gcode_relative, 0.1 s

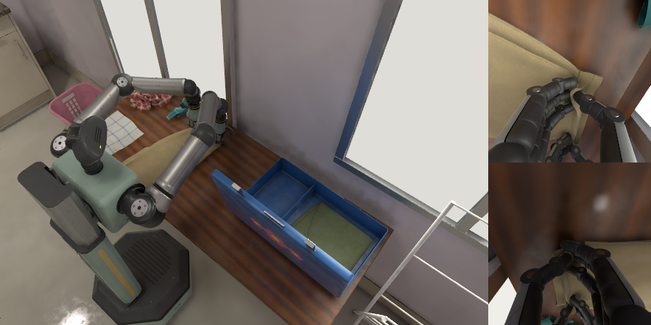R 652 -65 31, -5 6 -100, -100 -3 5, 1, tips 0 -6 142, 23 -4 143, 0 13 146, -23 0 145. L 644 74 32, -2 -4 -100, 100 2 -2, 2, tips 0 14 143, 23 1 144, 0 -5 147, -23 4 145. Base. Camera -211 -920 1452, 47 37 -80, 62 -78 0

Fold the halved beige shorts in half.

T1 G91 G1 X-1.9 Y0.0 Z6.8 A0.0 B0.0 C0.0 S0.0
T2 G91 G1 X-2.0 Y-0.1 Z7.0 A0.0 B0.0 C0.0 S0.0
